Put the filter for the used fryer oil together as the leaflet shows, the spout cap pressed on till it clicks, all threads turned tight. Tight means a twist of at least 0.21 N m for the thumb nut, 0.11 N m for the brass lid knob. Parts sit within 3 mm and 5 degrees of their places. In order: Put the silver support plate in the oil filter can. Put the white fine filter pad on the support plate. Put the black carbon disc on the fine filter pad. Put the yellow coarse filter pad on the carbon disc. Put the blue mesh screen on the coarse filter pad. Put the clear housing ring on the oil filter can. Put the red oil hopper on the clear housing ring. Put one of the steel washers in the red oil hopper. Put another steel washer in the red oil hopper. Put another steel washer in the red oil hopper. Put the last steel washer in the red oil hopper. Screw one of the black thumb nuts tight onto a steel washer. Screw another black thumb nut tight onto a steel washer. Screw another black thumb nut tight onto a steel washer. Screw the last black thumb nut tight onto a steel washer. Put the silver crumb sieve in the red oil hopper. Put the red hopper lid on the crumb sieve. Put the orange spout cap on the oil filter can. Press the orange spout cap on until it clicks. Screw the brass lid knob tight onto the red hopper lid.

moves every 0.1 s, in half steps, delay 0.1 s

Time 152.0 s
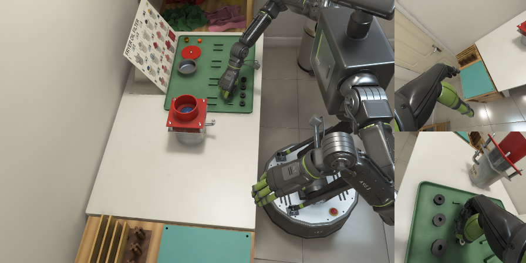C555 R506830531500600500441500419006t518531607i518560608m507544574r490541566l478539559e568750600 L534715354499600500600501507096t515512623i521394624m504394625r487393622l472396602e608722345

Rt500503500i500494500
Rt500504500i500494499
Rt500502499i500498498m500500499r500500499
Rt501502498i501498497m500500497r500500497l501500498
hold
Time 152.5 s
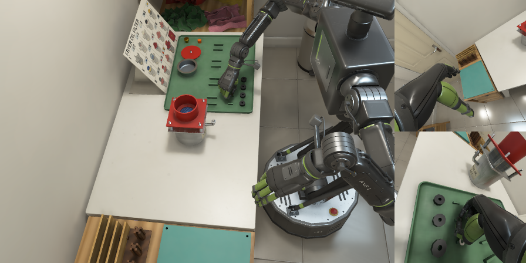C555 R506829531500600500441500419003t517532608i518556609m507544574r490541566l478539559e568750600 L534715354499600500600501507096t515512623i521394624m504394625r487393622l472396602e608722345

Rt500502498m500500497r500500497l501500497
Rm500500497r500500497l500501498
hold
hold
R500484500t500501498i500497499
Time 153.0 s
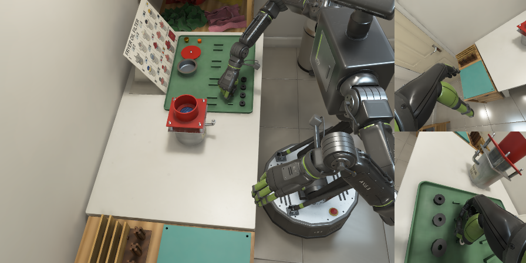C555 R506830531500600500441500419003t518532607i519557608m507544569r490541561l479540556e568750600 L534715354499600500600501507096t515512623i521394624m504394625r487393622l472396602e608722345

R500466500500504500500i500498499
R498450500500516502500t500501499
R497438497500528500500m500500501r500500501
R491424488500540500500t500500499l500500501
R481414477500550500500i500498500
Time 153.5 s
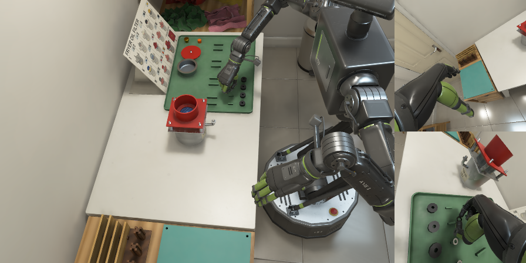C555 R505818530500600500430500429003t518532607i519557608m507544569r490541561l479540556e569746602 L534715354499600500600501507096t515512623i521394624m504394625r487393622l472396602e608722345

R469412464500556500500m500500501e468512480
R458416451500558500500r500500501
R450428441500558500500
R443438435500558500500
R440448433500558498500
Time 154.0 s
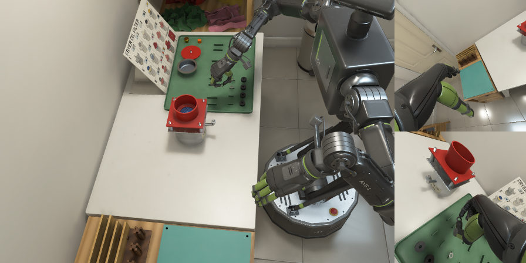C555 R495796517500600499403499474004t518531606i518557609m507543570r490541563l478540556e559752594 L534715354499600500600501507096t515512623i521394624m504394625r487393622l472396602e608722345

R440454431500556498500
R446456434502552500500
R452462442502546500500
R466480459502534500500
R479496475500522500500
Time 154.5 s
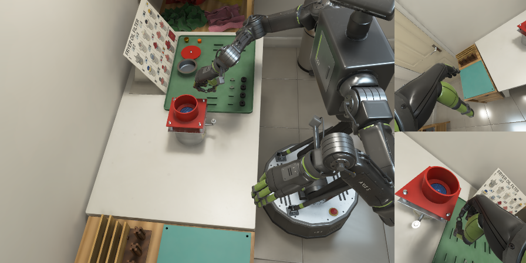C555 R479784499500600500402500522004t518531606i518557609m507543570r490541563l478540557e536758565 L534715354499600500600501507096t515512623i521394624m504394625r487393622l472396602e608722345

R492504490500510500500e488496479
R498506500
hold
R501502502
hold
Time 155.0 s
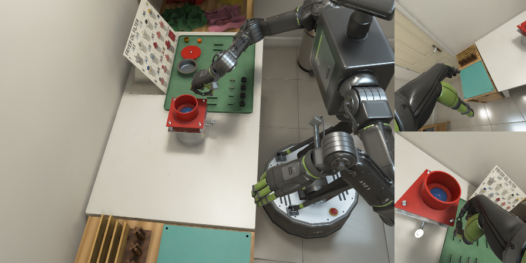C555 R477785497500600500404500528004t518531606i518557609m507543570r490541563l478540557e533758558 L534715354499600500600501507096t515512623i521394624m504394625r487393622l472396602e608722345

hold
R503500503
hold
hold
hold
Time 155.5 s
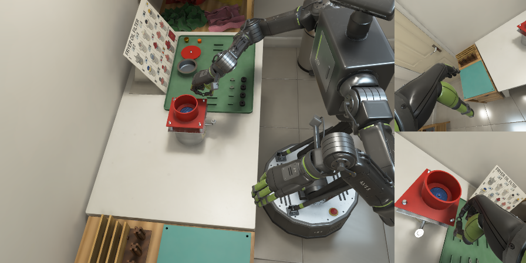C555 R477786497500600500404500528004t518531606i518557609m507543570r490541563l478540557e533758559 L534715354499600500600501507096t515512623i521394624m504394625r487393622l472396602e608722345

hold
hold
hold
hold
hold
